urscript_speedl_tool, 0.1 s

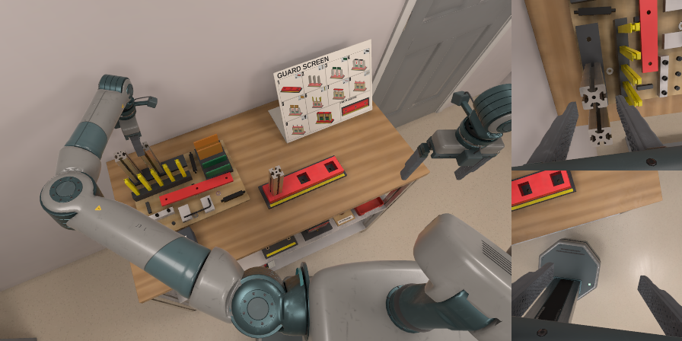R 433 706 353, 0 100 0, 100 0 -1, 128. L -429 869 560, -13 99 -6, 40 0 -91, 58. Base. Camera 1084, -3 89 46, 100 3 0

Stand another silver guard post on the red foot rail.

speedl(in_tool([0.000, 0.000, 0.000, 0.00, 0.00, 0.00]), a=5) # right
rq_move(0) # right
speedl(in_tool([0.000, 0.000, 0.000, 0.00, 0.00, 0.00]), a=5) # left
rq_move(140) # left
set_base([0.000, 0.000, 0.00])
